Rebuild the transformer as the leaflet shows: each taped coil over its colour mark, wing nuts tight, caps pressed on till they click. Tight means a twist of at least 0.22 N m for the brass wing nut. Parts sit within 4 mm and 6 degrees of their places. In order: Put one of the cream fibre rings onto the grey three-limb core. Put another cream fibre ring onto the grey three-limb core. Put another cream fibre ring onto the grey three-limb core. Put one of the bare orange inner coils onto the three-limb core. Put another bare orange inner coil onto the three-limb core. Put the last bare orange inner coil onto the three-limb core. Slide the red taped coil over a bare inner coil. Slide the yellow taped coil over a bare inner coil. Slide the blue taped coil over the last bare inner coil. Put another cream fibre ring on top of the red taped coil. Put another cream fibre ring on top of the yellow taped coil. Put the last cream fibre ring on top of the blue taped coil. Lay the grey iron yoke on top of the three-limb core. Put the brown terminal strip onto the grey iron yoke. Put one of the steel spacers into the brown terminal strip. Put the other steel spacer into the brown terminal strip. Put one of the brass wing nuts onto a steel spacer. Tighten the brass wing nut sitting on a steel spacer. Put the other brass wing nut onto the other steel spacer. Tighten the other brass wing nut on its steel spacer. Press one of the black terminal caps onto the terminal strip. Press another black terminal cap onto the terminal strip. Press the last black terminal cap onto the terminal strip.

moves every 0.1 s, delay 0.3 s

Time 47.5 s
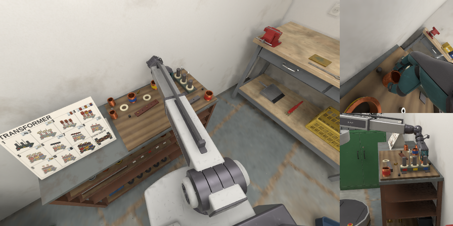C555 R490692465500600500570500571037t515520622i521571623m504573623r488568619l472570608e482638420

Ri499491499r500496500l500496500
Ri499492499
hold
R501499501
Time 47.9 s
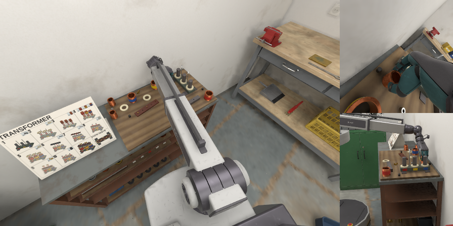C555 R490692465500600500570500571035t516521622i521570623m504572623r488563619l472565608e482638420

R501492500
R501482499
R504472495500501501500
R509465489
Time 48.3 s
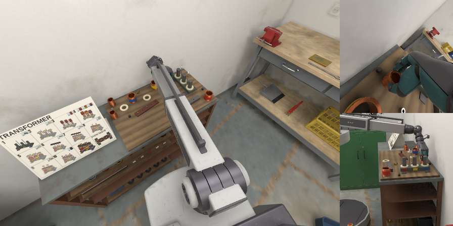C555 R490691465500600500570500571035t516520622i521570623m504571623r488563619l472565608e482637420

R518463480500501500500t500515496i500491498
R526463472500502500500t501517496m500493498
R533467469500502500500
R539472469500502500500i499490499
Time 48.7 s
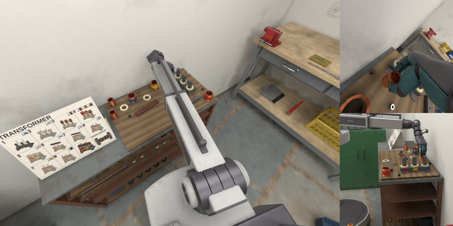C555 R494676460499600500571500570035t516520622i521570623m504571623r488563619l472565608e486624415

R543476472499502499500t501518496m501492498
R546481477499502499500
R547486485500502500500t500514497i500490498m501493498
R545491493500503500500t500511497i500492498
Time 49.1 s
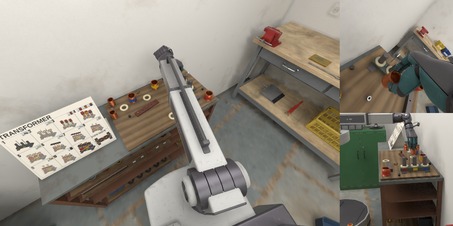C555 R511664447499600500573500568034t516521622i521570624m504571623r488563619l472565608e501613402

R538497502t500508498i500494498m500494498
R529503507499502499500t500507498i499495499m500495498
R516509506499502499500t501512497i499494499m500495498
R506511504t501519496i499492499m500494499
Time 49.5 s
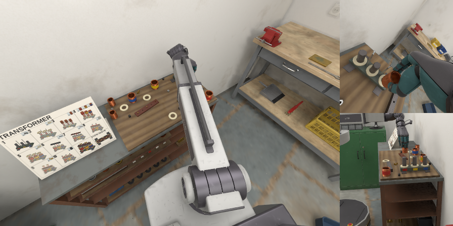C555 R530660444499600500575501566035t515520622i521569623m504571623r488563619l472565608e516610398

R501507502t501519495i500491498m500493498
Rt501520495i500489498m501491498r500499500l500499500
Rt501517496r500498500
Rt501518496
